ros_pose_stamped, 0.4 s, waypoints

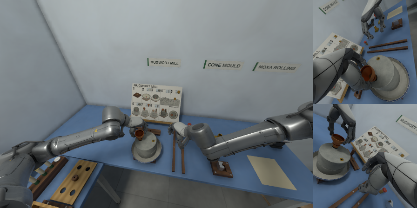R 541 -26 192, 14 10 -98, 81 56 18, 44, tips 14 21 134, 26 81 135, 7 81 135, -10 43 71. L 532 184 194, 8 2 -100, -67 74 -4, 50, tips 13 -16 134, 26 -83 135, 7 -83 135, -11 -46 60. Base. Camera 142 15 717, 80 13 -59, 16 -99 0
right_pose: {position: {x: 0.5405, y: -0.0255, z: 0.1923}, orientation: {x: 0.461, y: 0.883, z: 0.080, w: 0.039}}
right_gripper: {position: 0.0435}
right_thumb: {thumb_x: 0.0137, thumb_y: 0.0210, thumb_z: 0.1338}
right_index: {index_x: 0.0258, index_y: 0.0806, index_z: 0.1353}
right_middle: {middle_x: 0.0066, middle_y: 0.0809, middle_z: 0.1349}
right_ring: {ring_x: -0.0104, ring_y: 0.0434, ring_z: 0.0712}
left_pose: {position: {x: 0.5316, y: 0.1844, z: 0.1939}, orientation: {x: -0.358, y: 0.933, z: -0.006, w: 0.042}}
left_gripper: {position: 0.0505}
left_thumb: {thumb_x: 0.0130, thumb_y: -0.0164, thumb_z: 0.1342}
left_index: {index_x: 0.0257, index_y: -0.0830, index_z: 0.1353}
left_middle: {middle_x: 0.0067, middle_y: -0.0831, middle_z: 0.1354}
left_ring: {ring_x: -0.0107, ring_y: -0.0462, ring_z: 0.0600}
base: {forward: 0.0000, left: 0.0000, turn_left: 0.000}

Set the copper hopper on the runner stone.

right_gripper: {position: 0.0432}
right_thumb: {thumb_x: 0.0140, thumb_y: 0.0213, thumb_z: 0.1336}
right_index: {index_x: 0.0257, index_y: 0.0809, index_z: 0.1350}
right_middle: {middle_x: 0.0066, middle_y: 0.0810, middle_z: 0.1349}
right_ring: {ring_x: -0.0104, ring_y: 0.0434, ring_z: 0.0711}
left_pose: {position: {x: 0.5312, y: 0.1832, z: 0.1843}, orientation: {x: -0.357, y: 0.933, z: -0.005, w: 0.045}}
left_gripper: {position: 0.0355}
left_thumb: {thumb_x: 0.0140, thumb_y: -0.0366, thumb_z: 0.1311}
left_index: {index_x: 0.0246, index_y: -0.0731, index_z: 0.1346}
left_middle: {middle_x: 0.0070, middle_y: -0.0732, middle_z: 0.1335}
left_ring: {ring_x: -0.0106, ring_y: -0.0460, ring_z: 0.0602}
